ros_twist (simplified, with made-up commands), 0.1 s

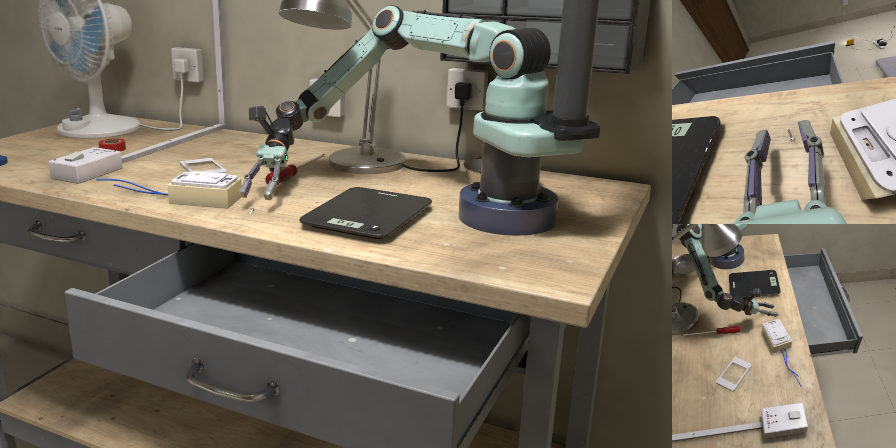R 413 -179 191, 48 72 -50, 83 -56 0, 36. Camera 658 1141 617, -27 -90 -35, -96 29 0

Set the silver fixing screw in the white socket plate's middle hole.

twist: {linear: {x: 0.010, y: -0.004, z: -0.048}, angular: {x: 0.00, y: 0.00, z: 0.09}}
gripper: {position: 0.036}
